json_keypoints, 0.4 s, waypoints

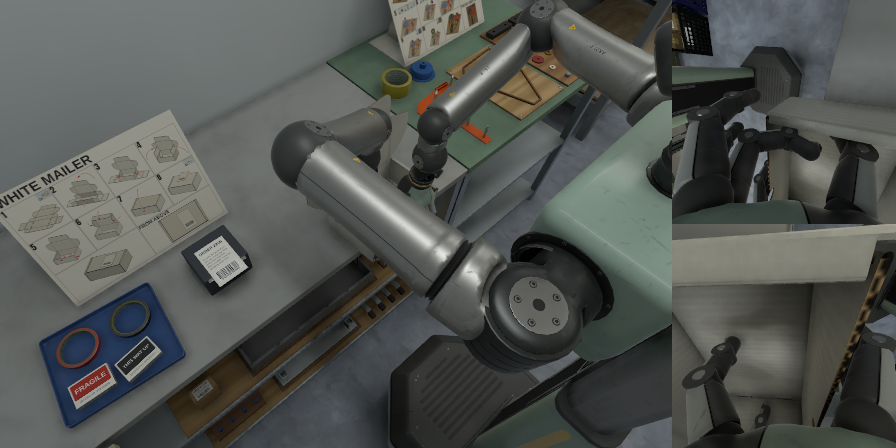R 451 -38 13, 7 9 -99, -99 -12 -8, 103, tips 0 -62 145, 23 58 147, 0 59 146, -23 58 147. L 421 107 61, -38 14 -91, 92 2 -39, 25, tips 0 64 147, 23 -35 147, 0 22 97, -23 -58 146. Base. Camera 59 516 961, 43 -35 -83, -65 -76 -2
{"right": {"points": [442.3, -48.6, 131.9, 511.9, -30.5, 17.9, 390.5, -45.2, 7.5], "thumb": [0.0, -61.9, 144.9], "index": [23.0, 57.7, 147.1], "middle": [0.0, 58.5, 146.4], "ring": [-23.0, 57.8, 146.7]}, "left": {"points": [466.7, 89.6, 170.9, 441.4, 106.9, 52.7, 399.8, 106.2, 70.1], "thumb": [0.0, 64.5, 146.9], "index": [23.0, -34.6, 146.8], "middle": [0.0, 21.7, 97.2], "ring": [-23.0, -57.7, 146.4]}, "base": [0.0, 0.0, 0.000]}

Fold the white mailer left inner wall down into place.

{"right": {"points": [447.1, -56.7, 111.6, 496.8, -45.1, -9.6, 389.8, -54.7, -6.7], "thumb": [0.0, -33.0, 146.9], "index": [23.0, 57.5, 146.8], "middle": [0.0, 58.1, 146.5], "ring": [-23.0, 57.9, 146.7]}, "left": {"points": [468.4, 118.1, 177.0, 445.4, 127.4, 58.1, 409.8, 131.7, 71.4], "thumb": [0.0, 59.5, 142.6], "index": [23.0, -34.5, 146.8], "middle": [0.0, 21.5, 96.8], "ring": [-23.0, -58.4, 146.1]}}
